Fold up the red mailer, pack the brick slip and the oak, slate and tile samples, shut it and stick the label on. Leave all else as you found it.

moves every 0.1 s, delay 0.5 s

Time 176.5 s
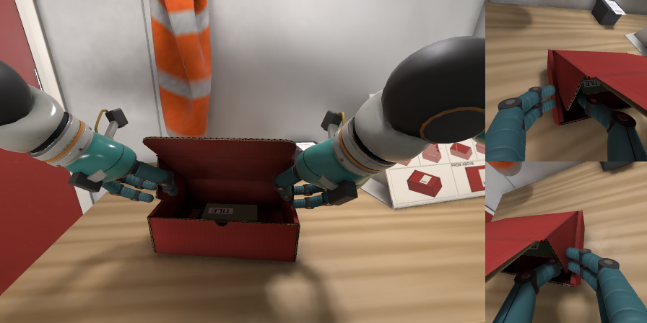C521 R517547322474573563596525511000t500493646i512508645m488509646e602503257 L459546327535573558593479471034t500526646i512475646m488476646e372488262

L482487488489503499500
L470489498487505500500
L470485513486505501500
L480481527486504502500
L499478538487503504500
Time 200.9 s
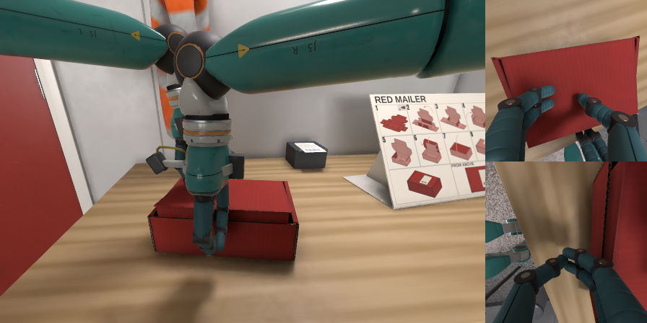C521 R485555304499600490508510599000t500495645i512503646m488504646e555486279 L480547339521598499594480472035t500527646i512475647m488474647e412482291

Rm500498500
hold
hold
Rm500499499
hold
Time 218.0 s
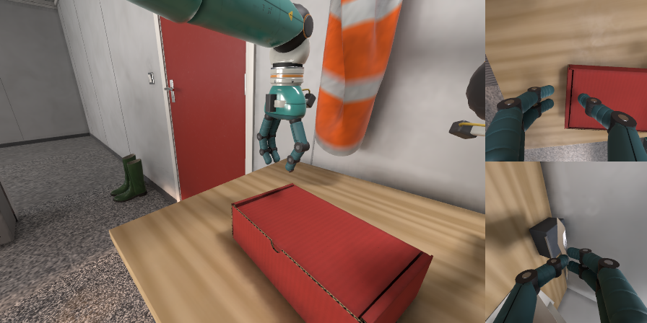C521 R605529311583546532537412529000t500496645i512509646m488508646e609460258 L517539347500600500554500416036t500527646i512474647m488474646e472475287

R498500507500498500500 L496500503500498500500 B498504493
R498500508 L496500503500498500500 B498505491
R498500508500498500500 L496500502500498500500 B498506490
R497500510500497500500 L495500503500498500500 B498507489
R497500511500497500500 L494500504500497500500 B498508488
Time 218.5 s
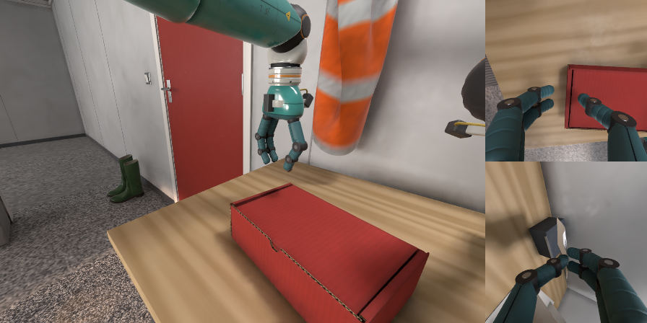C521 R605529313582546533537412530000t500496645i512509646m488508646e609460259 L515539347500600500556500417036t500527646i512474647m488474646e471475287

R497500512500497500500 L494500503500497500500 B498508486
R497499513501497500500 L493500503500497500500 B497509485
R496500513500497500500 L493500504500497500500 B497509485
R495500514500497500500 L492500504500497500500 B497510484
R496500515500496500500 L492500504500497500500 B497511483
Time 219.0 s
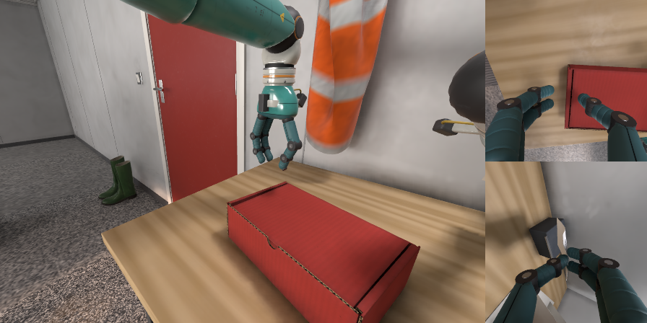C521 R603529318581546537535412532000t500496645i512509646m488508646e607460261 L513539349500600500559500419036t500527646i512474647m488474646e471475287

R495500516500496500500 L491500504500496500500 B497511482
R494499516500496500500 L491500504501496500500 B496511481
R494500517500496500500 L491500504500496500500 B496512480
R493500517500496500500 L490500504500496500500 B496512480
R493499517501495500500 L490500505500496500500 B496513479
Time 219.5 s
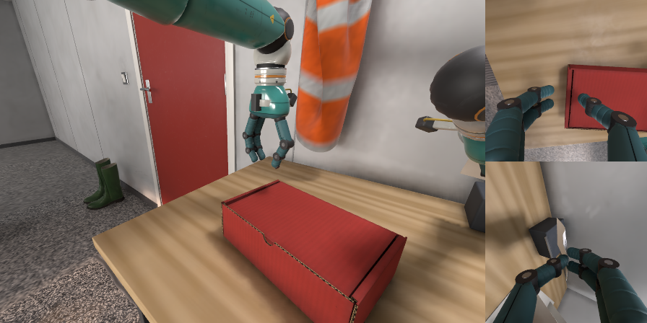C521 R601529326579546541534412533000t500496645i512509646m488508646e605461263 L509539351500600500564500423036t500527646i512474647m488474646e469475288

R493500518501495500500 L489501505500496500500 B496513478
R492500518500495500500 L490500504500496500500 B496514477
R491500518500495501500 L488500504500495500500 B496514478
R491500519500495501500 L489500503500495500500 B496514477
R490500520500495500500 L488500504500495500500 B496514476
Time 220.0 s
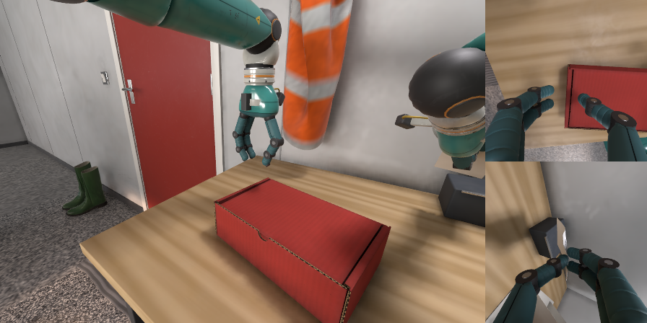C521 R598529335576546547531412536000t500496645i512509646m488508646e602461266 L504539353500600500569500428036t500527646i512474647m488474646e464475290

R490500519500495500500 L488500504500495500500 B496514476
R489500519500495500500 L488500503500496500500 B495514477
R489499519500495500500 L488500503500495500500 B495515476
R488499518500495500500 L488500502500495500500 B496515475
R489500518500495500500 L487500503500495500500 B496515475
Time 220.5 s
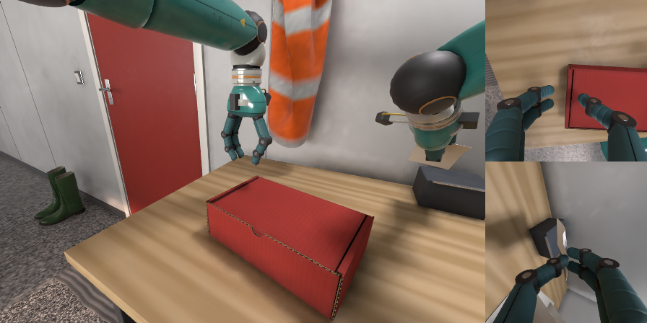C521 R593529345570546554528412538000t500496645i512509646m488508646e598462269 L498539355500600500576500435036t500527646i512474647m488474646e459475292

R488501519500495500500 L488501503500495500500 B495515476
R488500518500495500500 L488500502500495500500 B495515476
R487499517501495500500 L487499501500495499500 B496515475
R487500518501495500500 L487500502500495499500 B496514476
R487501518500495500500 L488501502500496500500 B496514476
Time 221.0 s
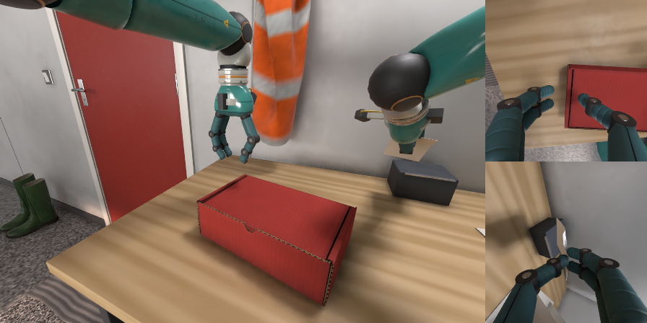C520 R587529355566546560524412541000t500496645i512509646m488508646e592464271 L492539357500600500581500441036t500527646i512474647m488474646e453475294

R487500517500495500500 L489500501500496500500 B496514476
R487499516500495500500 L488499501500495500500 B495514477
R486500515500495500500 L488500501500495500500 B495514477
R487500514500495500500 L488500501500496500500 B496514477
R487500515500495500500 L489500500500496500500 B496514478
